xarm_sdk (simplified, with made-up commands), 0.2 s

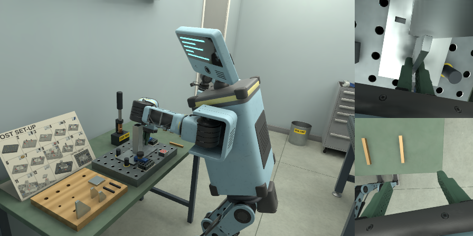R 342 -435 205, 14 2 -99, 13 -99 0, 79. L 499 -18 59, 2 26 -97, 100 -4 1, 8. Base. Camera -217 1086 719, 40 -85 -35, -89 -45 6
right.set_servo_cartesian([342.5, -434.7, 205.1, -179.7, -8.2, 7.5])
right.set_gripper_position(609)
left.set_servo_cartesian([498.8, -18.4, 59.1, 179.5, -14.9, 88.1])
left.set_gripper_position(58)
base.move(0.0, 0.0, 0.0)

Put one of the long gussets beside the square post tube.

right.set_servo_cartesian([342.8, -434.9, 205.1, -179.7, -8.1, 7.5])
left.set_servo_cartesian([497.0, -16.6, 56.1, 179.9, -14.8, 88.0])
left.set_gripper_position(2)
base.move(-0.1, 0.0, 0.0)
